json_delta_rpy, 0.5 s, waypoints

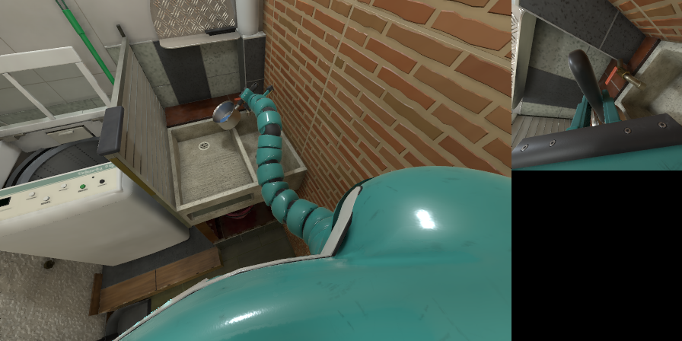R 890 -243 361, 94 7 -33, -21 -65 -73, 20. Camera 151 -27 850, 53 -19 -83, -34 -94 0

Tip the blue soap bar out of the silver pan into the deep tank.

{"arm": {"position": {"x": -27.5, "y": -66.7, "z": 1.7}, "rotation": {"roll": -15.5, "pitch": 1.2, "yaw": 10.0}, "grip": 0.00}}
